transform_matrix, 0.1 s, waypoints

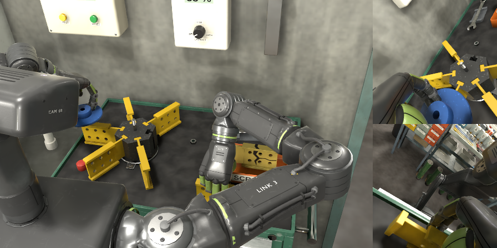R 345 -276 1011, 1 -1 -100, -99 16 -1, 23, tips 15 27 124, 24 64 126, 6 66 125, -10 40 66, -22 39 60. L 487 132 1138, 0 0 -100, -83 56 0, 39, tips 15 -20 124, 24 -74 125, 7 -74 125, -10 -43 56, -22 -42 51. Base. Camera -324 -349 1762, 77 18 -62, 18 -98 -6
right matrix: -0.159 -0.987 0.012 0.345 -0.987 0.159 -0.005 -0.276 0.003 -0.013 -1.000 1.011; gripper: 0.023; thumb: 0.015 0.027 0.124; index: 0.024 0.064 0.126; middle: 0.006 0.066 0.125; ring: -0.010 0.040 0.066; little: -0.022 0.039 0.060
left matrix: -0.555 -0.832 0.001 0.487 -0.832 0.555 -0.002 0.132 0.001 -0.002 -1.000 1.138; gripper: 0.039; thumb: 0.015 -0.020 0.124; index: 0.024 -0.074 0.125; middle: 0.007 -0.074 0.125; ring: -0.010 -0.043 0.056; little: -0.022 -0.042 0.051
base: 0.000 0.000 0.000

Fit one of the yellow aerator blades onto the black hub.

right matrix: -0.156 -0.988 0.014 0.345 -0.988 0.155 -0.008 -0.277 0.006 -0.015 -1.000 1.012; gripper: 0.012; thumb: 0.015 0.032 0.124; index: 0.024 0.056 0.126; middle: 0.006 0.059 0.125; ring: -0.010 0.040 0.067; little: -0.021 0.039 0.060
left matrix: -0.556 -0.831 0.010 0.487 -0.831 0.556 0.002 0.131 -0.007 -0.007 -1.000 1.138; gripper: 0.025; thumb: 0.016 -0.039 0.120; index: 0.023 -0.064 0.123; middle: 0.007 -0.064 0.122; little: -0.021 -0.040 0.052
base: 0.000 0.001 0.000
